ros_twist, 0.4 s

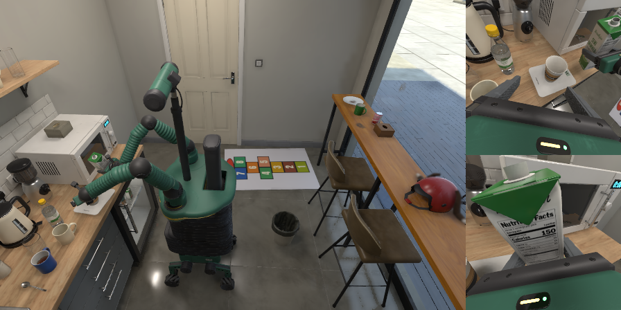R 617 -66 1061, 82 -40 -42, -28 -91 30, 67. L 552 251 1110, 55 -47 -69, -65 -76 0, 110. Base. Camera -324 1136 2176, 4 -78 -63, -100 -6 0

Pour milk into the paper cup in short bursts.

right_twist: {linear: {x: 0.012, y: 0.169, z: -0.017}, angular: {x: -0.51, y: 0.15, z: 0.22}}
right_gripper: {position: 0.057}
left_twist: {linear: {x: 0.000, y: 0.000, z: 0.000}, angular: {x: 0.00, y: 0.00, z: 0.00}}
left_gripper: {position: 0.110}
cmd_vel: {linear: {x: 0.000, y: 0.000}, angular: {z: 0.000}}
